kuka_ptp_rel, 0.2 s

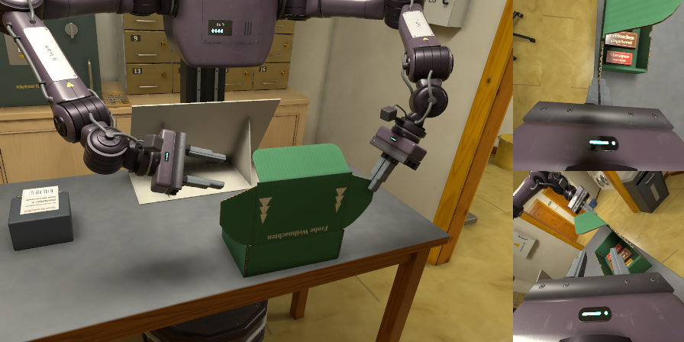R joints 80 64 -115 89 3 52 -74, 522 -164 237, 12 96 -26, 69 -27 -67, 44. L joints 95 39 -115 73 -53 32 -139, 586 176 193, -1 -45 -89, -100 2 0, 2. Torso joints 846. Base. Camera 1182 -409 593, -80 40 -44, 41 91 8

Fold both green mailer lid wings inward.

R: PTP_REL {A1 13.24, A2 -3.72, A3 -8.84, A4 -1.03, A5 -11.77, A6 0.17, A7 -12.86}
L: GRIP(1.5)
